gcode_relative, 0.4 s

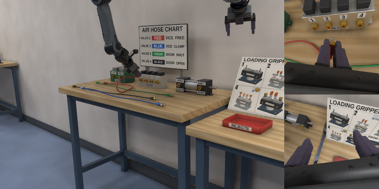R 274 -158 1206, 65 16 -74, 31 -95 6, 94. L 345 518 953, 76 9 -64, -17 -93 -33, 14. Base. Camera -1042 -647 1230, 75 62 -22, 63 -78 -4

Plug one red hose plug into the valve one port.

T2 G91 G1 X30.8 Y58.5 Z-26.9 A1.9 B-0.2 C3.6 S0.3
